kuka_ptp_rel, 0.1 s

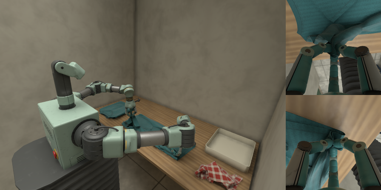R joints 87 37 -107 70 -110 97 15, 547 -303 835, -19 0 -98, -95 25 19, 2, tips 0 -10 143, 7 4 142, -8 5 142. L joints 91 33 -90 97 -128 106 -39, 542 154 951, 11 0 -99, 35 -94 4, 3, tips 0 10 144, 8 -4 143, -9 -3 143. Torso joints 356. Base. Camera -132 -624 1531, 68 65 -36, 70 -72 2

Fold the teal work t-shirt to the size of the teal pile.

R: GRIP(14.5)
L: PTP_REL {A1 -0.59, A2 -1.20, A3 -0.24, A4 -3.44, A5 0.19, A6 -1.08, A7 -1.67}
L: GRIP(16.4)
